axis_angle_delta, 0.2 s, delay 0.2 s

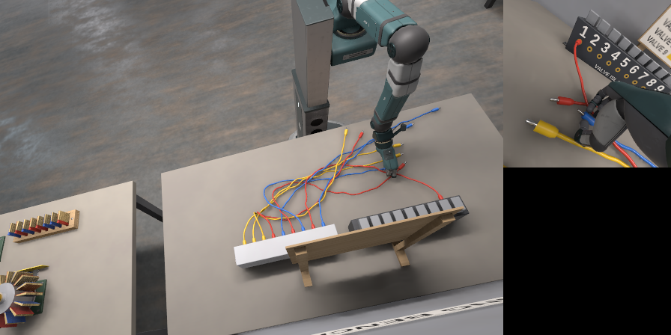R 121 -462 818, 13 -2 -99, -9 -100 1, 8, tips 18 30 107, 18 63 106, 6 44 74. Base. Camera -331 -909 2004, -9 45 -89, 97 -16 -18

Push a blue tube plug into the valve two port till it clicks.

position: -1.8 0.2 -0.2; rotation: 0.43 0.90 0.12 1.7; gripper: 1.0; thumb: 0.0 0.0 0.0; index: -0.1 0.3 0.2; middle: 0.0 0.0 -0.1
base: 0.0 0.0 0.0
